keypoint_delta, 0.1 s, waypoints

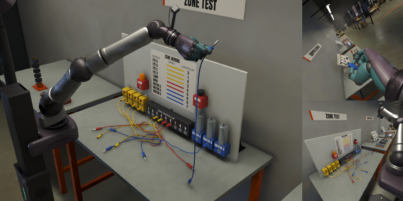R 215 372 1142, 94 35 2, 2 0 -100, 3, tips 17 33 107, 19 57 109, 7 45 63, -10 43 56, -22 42 51. Base. Camera 1077, -1 45 89, 100 2 0

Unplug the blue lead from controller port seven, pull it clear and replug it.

R509499485500497492500497501t502522487i505477481m500500500r500500500l500500500 B500500500
